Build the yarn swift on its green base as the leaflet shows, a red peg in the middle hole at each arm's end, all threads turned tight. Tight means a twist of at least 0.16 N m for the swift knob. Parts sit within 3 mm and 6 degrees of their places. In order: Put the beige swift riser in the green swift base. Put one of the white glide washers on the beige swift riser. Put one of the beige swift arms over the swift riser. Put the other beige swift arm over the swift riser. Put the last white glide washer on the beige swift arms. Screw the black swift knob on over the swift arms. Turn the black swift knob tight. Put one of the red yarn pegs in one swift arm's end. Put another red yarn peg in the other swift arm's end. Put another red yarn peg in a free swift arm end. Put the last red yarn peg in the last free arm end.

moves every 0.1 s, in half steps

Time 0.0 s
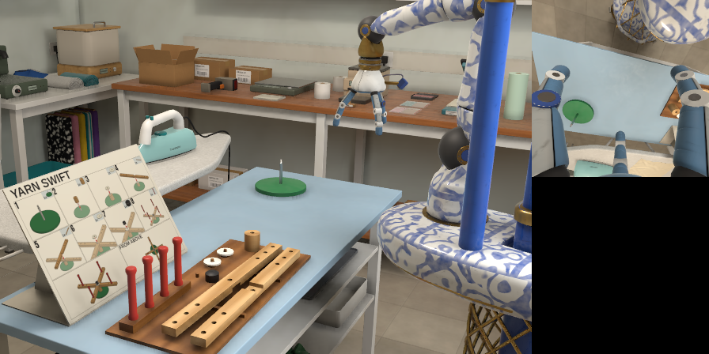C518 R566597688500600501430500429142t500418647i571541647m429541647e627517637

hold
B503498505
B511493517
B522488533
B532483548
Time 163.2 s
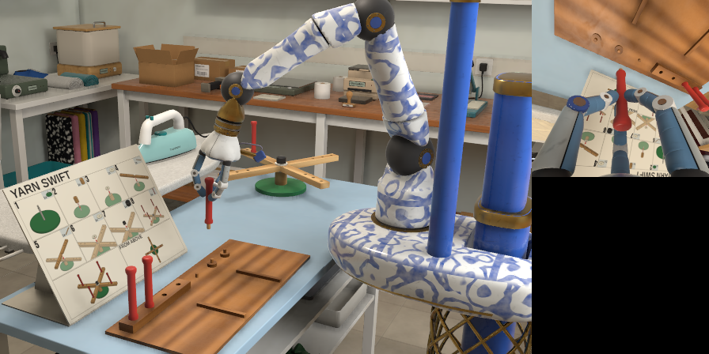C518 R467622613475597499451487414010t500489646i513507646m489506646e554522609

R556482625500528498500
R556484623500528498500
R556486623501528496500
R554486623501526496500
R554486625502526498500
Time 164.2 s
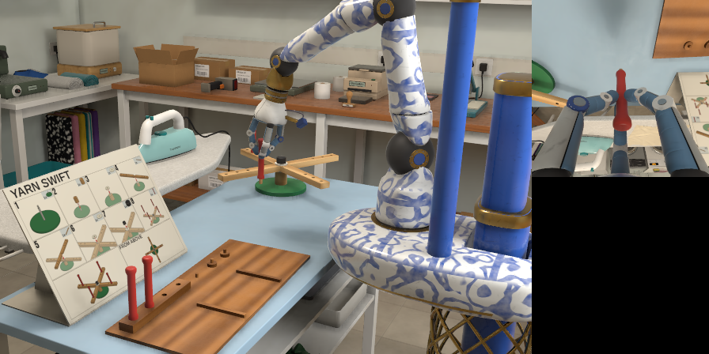C518 R497615677479597509416487448010t500488646i513507646m489506645e566518626

R554490623502528498500
R554492625502528498500
R554494625502528498500
R554494625502526498500
R556494625502526500500e443528549
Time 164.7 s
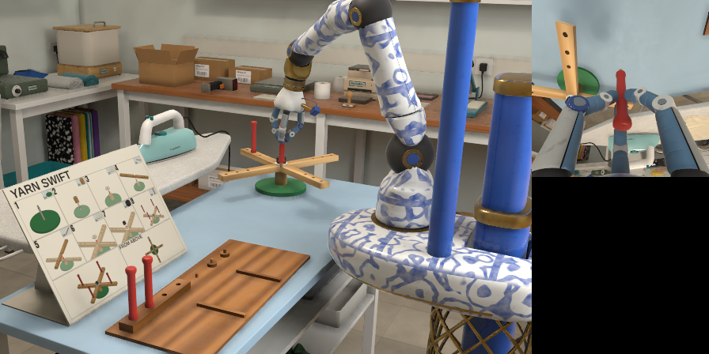C518 R512613709484598513405488470010t500488646i513507646m489506645e554522633

R556494623502528500500e444534559
R556496623502528500500e450540571
R554498623502528498500
R554502625502528498500
R554504623502526500500
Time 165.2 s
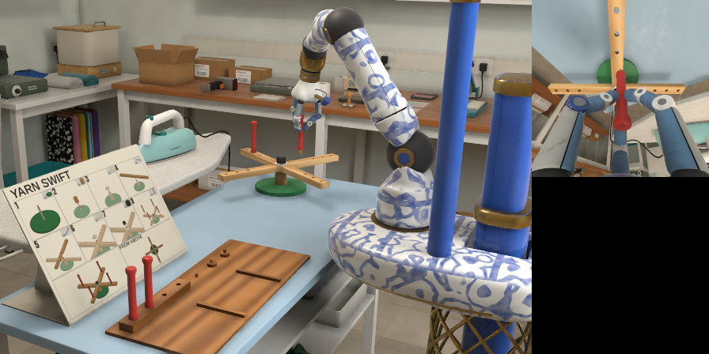C518 R527612742488598516401489495010t500488646i513507646m489506645e542533653

R554506623502526502500m518490489
R554508623502526500500e502572605
R551512622500526500500e513582607
R549518616500526500500e531588607
R542526601502522502500e541582593
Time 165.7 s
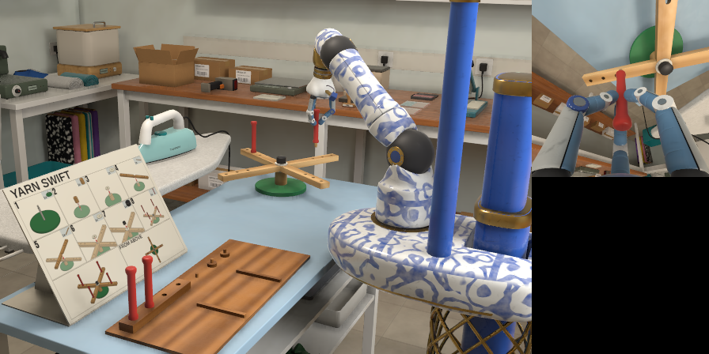C518 R542615773493598516402490519010t500488646i513507646m489506645e545553681

R533532580502518502500
R518534552502514502500
R509532529502510502500
R502518512
R499504504502502500500
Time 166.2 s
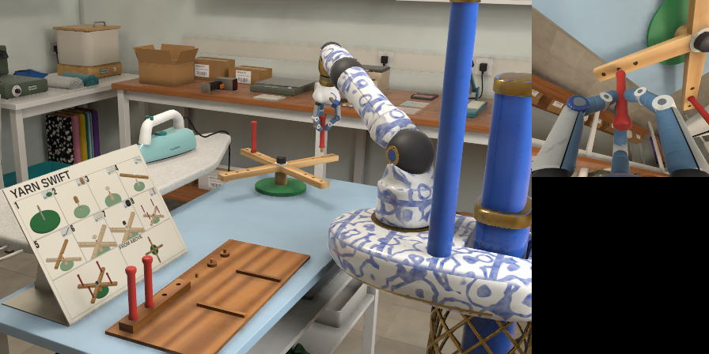C518 R547623786494598517405489530010t500488646i513507646m489506645e553566693

hold
R498500500502500500500
R500500500
hold
hold
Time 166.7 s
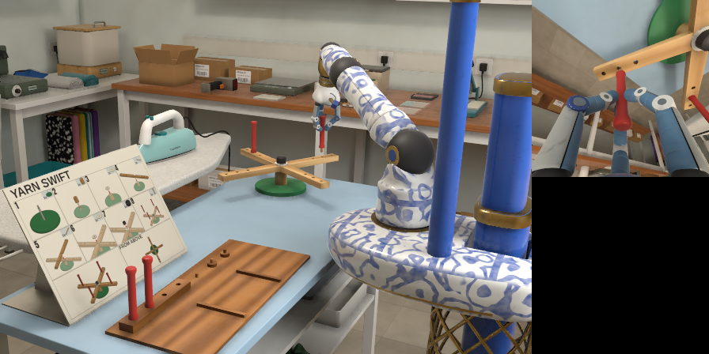C518 R547623786494598518405489530010t500488646i513507646m489506645e552566693

R502504502
R503508506498500500500
R503510506
R503510506
R500508502
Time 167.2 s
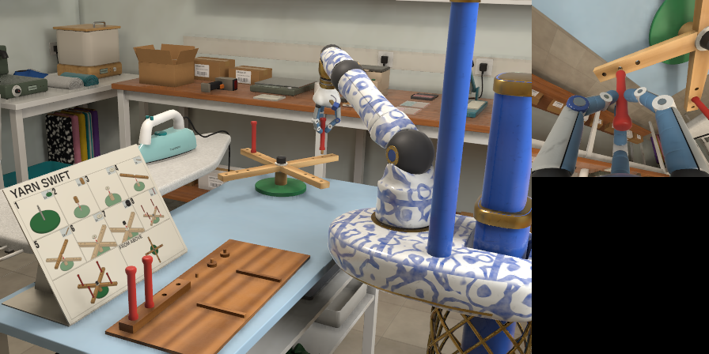C518 R548625787494598518405489530010t500488646i513507646m489506645e553568694

R500510502
R500510500
R500510500
R500510500
R500512500
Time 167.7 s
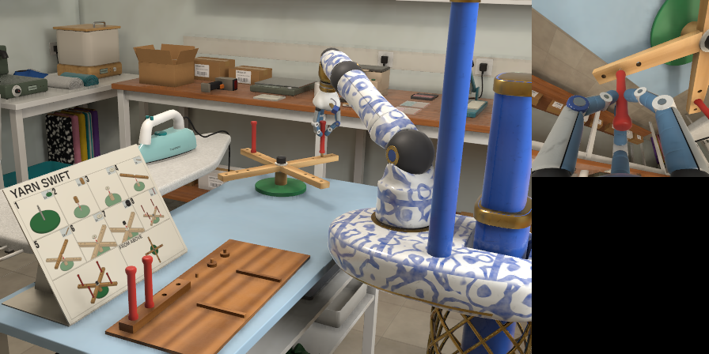C518 R548628787494598518405489530010t500488646i513507646m489506645e553569695

R500514500
R500516500
R500516500
R500512498
R500506498
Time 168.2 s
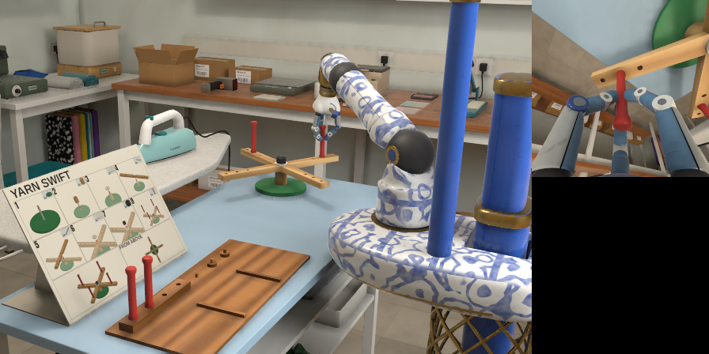C518 R548631787494598518405489530010t500488646i513507646m489506645e552569694

Rt501516490m517490489
hold
hold
Rt500508496i489493494m509495495
Rt500500501i499500500m501500500
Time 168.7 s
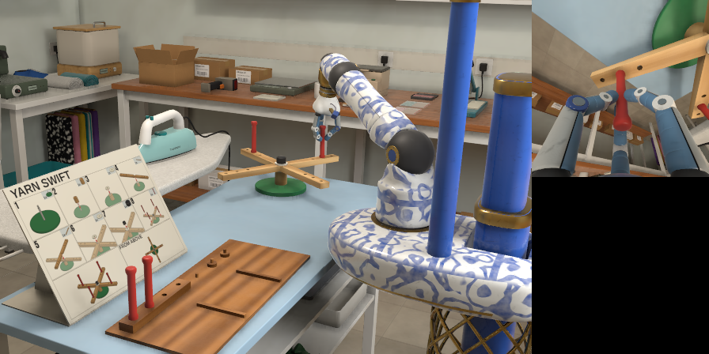C518 R548631787494598518405489530011t500488646i513507646m488506646e552569694

Rt500499500i501500500m499501500
Rt500499500i501501500m499501500
Rt500498499i501501499m499501499
Rt500498499i502501499m498501499
Rt500490500i508504500m492505500
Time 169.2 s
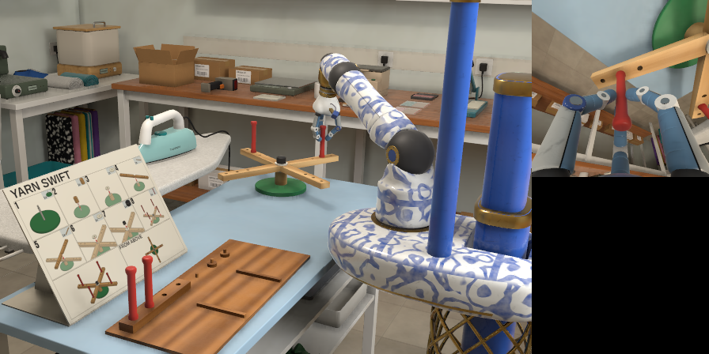C518 R548631787494598518405489530017t500485646i516509646m486508645e552569694

Rt500488500i509506500m490506501
Rt500490501i507504501
hold
hold
hold
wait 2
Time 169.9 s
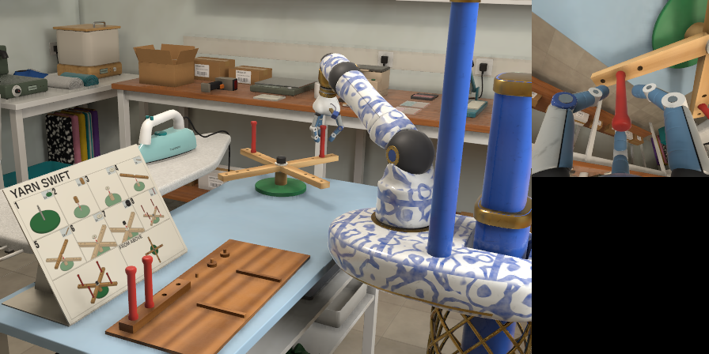C518 R548631787494598518405489530038t500473647i524513647m477514646e552569694

R500478500
R500454500
R500438500502500500500
R499432496502498502500
R490432473502492500500
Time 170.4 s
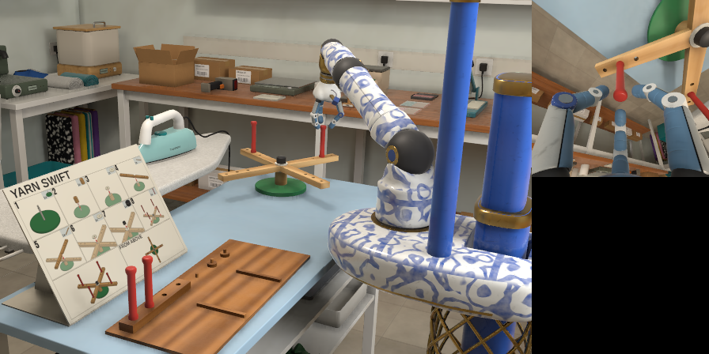C518 R548618786494598519405488529038t500473647i524513647m477514646e554566694

R478440447500486500500
R463452417498480500500e449420423
R456464398498476498500e448416403
R452474384498476498500e459416393
R449480380496476499500e473426395
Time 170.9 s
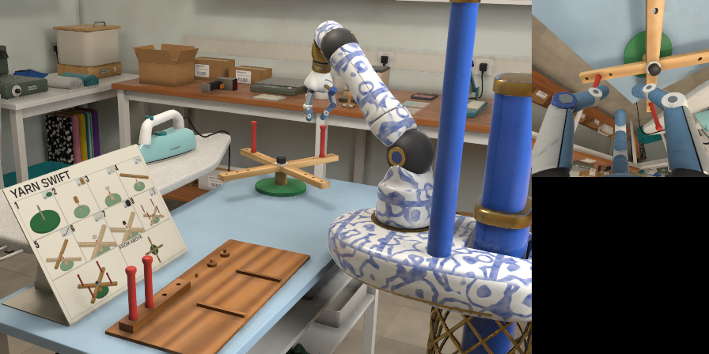C518 R536608762490598517401488510038t500473647i524513647m477514646e544545673

R449486380495474497500
R447490381495474497500
R447492381496474499500
R447494381496474499500
R447496381497474496500e525460415
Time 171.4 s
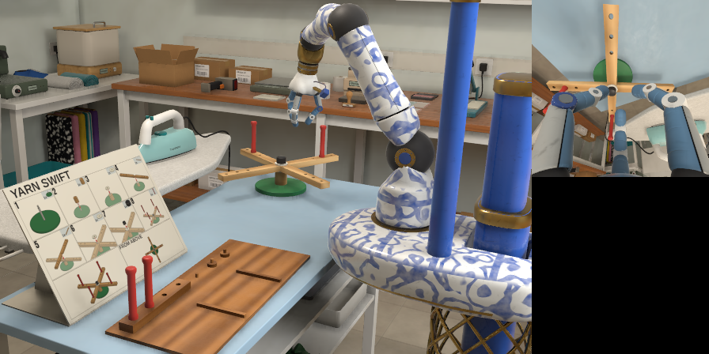C518 R522606731488598513401490486038t500473647i524513647m477514646e545529647

R447498379497476496500e530464422
R447498379495476497500e540468433
R447500381496474499500e546472444
R445502381496474499500
R445502381496474499500
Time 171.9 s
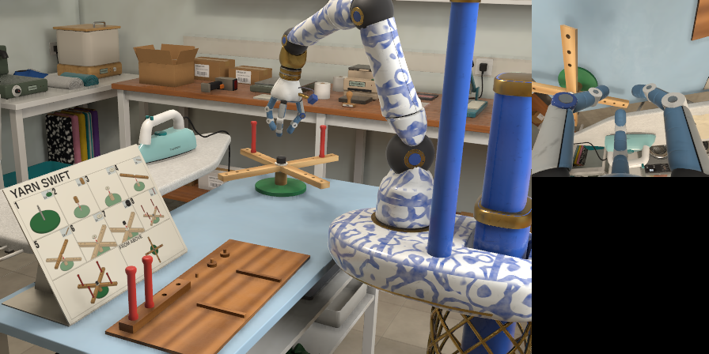C518 R507606700487599509407491465038t500473647i524513647m477514646e556521630

R447502381498474498500
R447502381497474496500
R447502381497474496500
R445504383498474498500
R447504381498474498500
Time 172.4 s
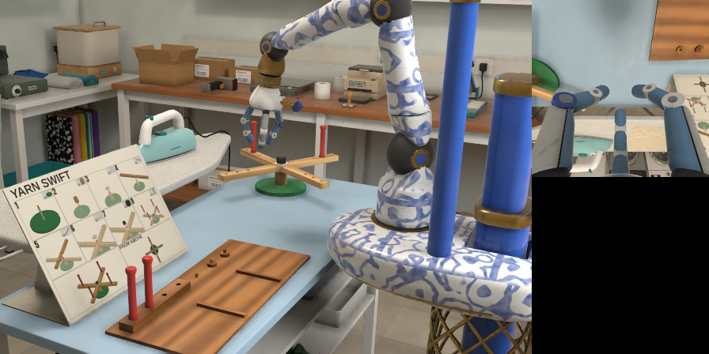C518 R493607669487599506418493444038t500473647i524513647m477514646e565518624

R447504381498476498500
R445506381498476498500
R445508383498474498500
R447508383498474500500e472508466
R447508383498474500500
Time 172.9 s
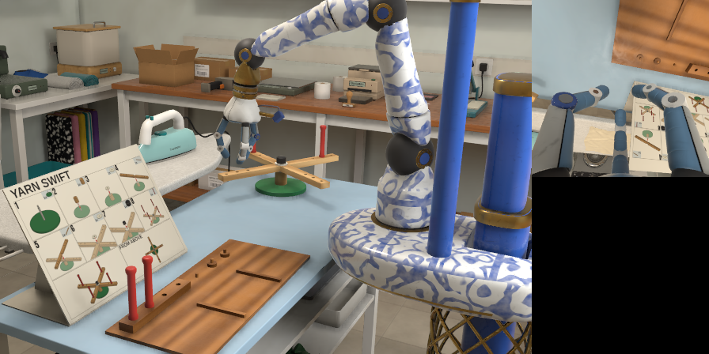C518 R479608638488599503432494427038t500473647i524513647m477514646e561519618

R447506381498474498500
R445508383498474498500
R445510383498474500500
R447512383500474500500
R447514383500474498500
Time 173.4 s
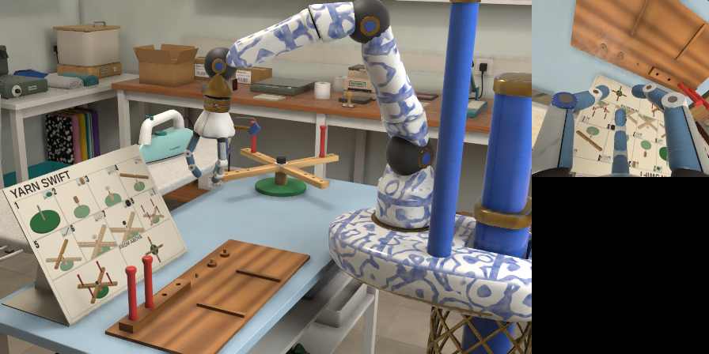C518 R464611607490600500451496413038t500473647i524513647m477514646e550524607

R445514383498476500500e449538447
R445516383498476500500
R447518383500474500500
R447522383500474500500
R448524385498474500500
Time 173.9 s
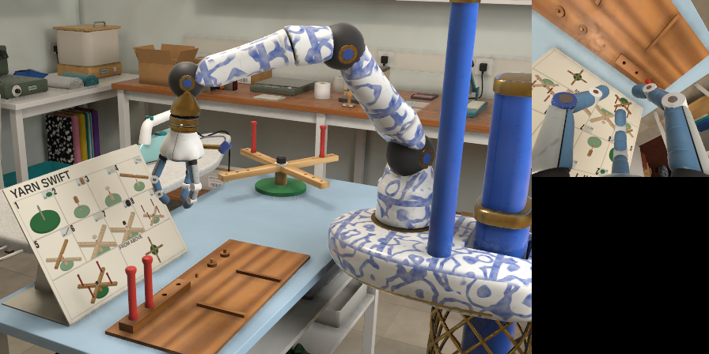C518 R450616577492600499472496404038t500473647i524513647m477514646e535536594

R448528387498474500500
R451532394500476500500
R457536409500478500500
R467538430498482500500
R477536457498488502500
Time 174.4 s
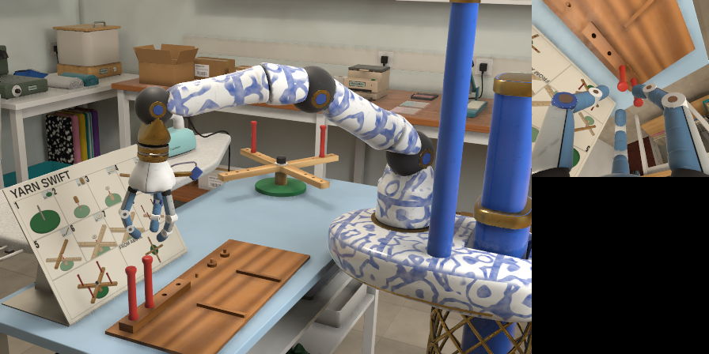C518 R440624553494600497490497401038t500473647i524513647m477514646e520557584

R486532478498492502500
R495518491
R496506499
R498500502
hold
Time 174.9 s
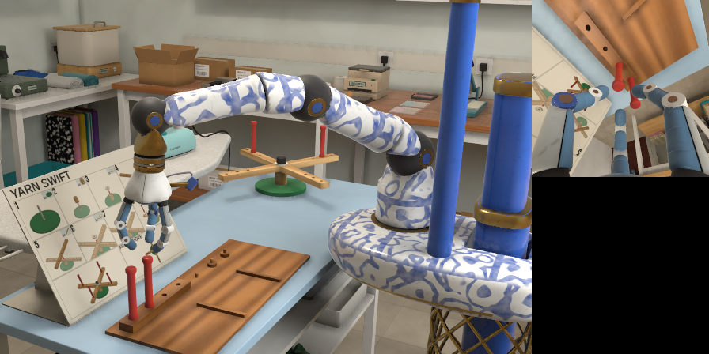C518 R438628551493600497493496400038t500473647i524513647m477514646e518562583

R500502502
R499522504e500506490
R497542507e498512488
R497560505e495514493
R498566502
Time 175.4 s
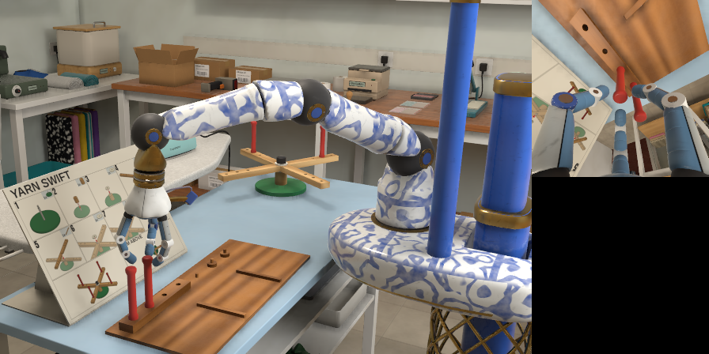C518 R438638552493600497493496400038t500473647i524513647m477514646e518564581

R500558500
R500544500
R500522502
hold
hold
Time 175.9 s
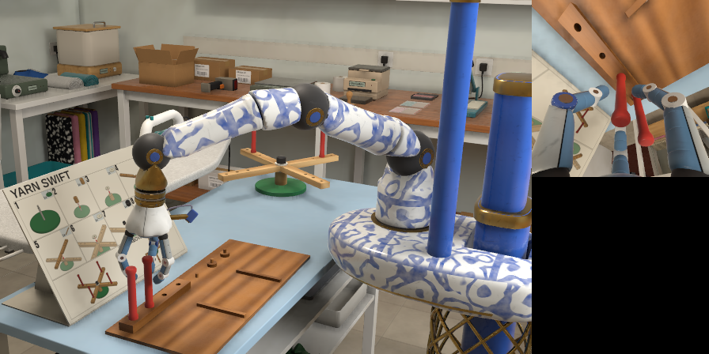C518 R438645552493600496493496400038t500473647i524513647m477514646e517566581

hold
Rt500503500i497499500m502499500
Rt500505500i495497500m504498500
Rt500505500
Rt500505500i495497500m504498500
Rt500505500i495497500m504497500
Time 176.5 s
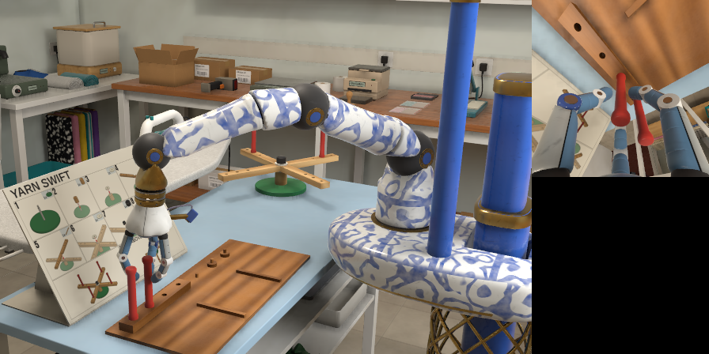C518 R438645552493600496493496400027t500479647i518510647m481512646e517566581

Rt500505500i495497500m504497500
Rt500505500i495497500m504497500
Rt500505500i495497500m504498500
Rt500505500i495497500m504498500
Rt500505500i495497499m504498500
